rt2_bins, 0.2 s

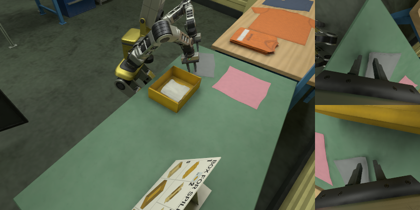R 384 -41 848, 31 4 -95, -94 -13 -31, 32. L 350 209 849, 31 4 -95, 94 13 31, 32. Base. Camera 476 -1057 1622, -21 62 -76, 94 34 2

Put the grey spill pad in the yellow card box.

0 121 127 144 126 142 128 173 122 127 144 125 142 128 173 128 128 128
